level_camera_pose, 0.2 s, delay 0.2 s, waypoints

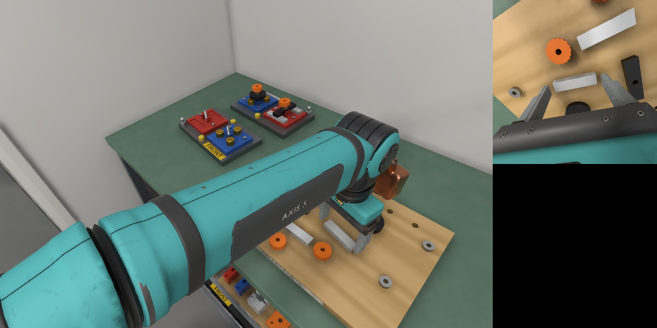R 153 515 340, 0 100 0, -53 0 85, 88. Camera 560, -6 68 73, 100 8 0
R538629335500600500447500585088

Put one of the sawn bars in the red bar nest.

R538631335500600500447500585088
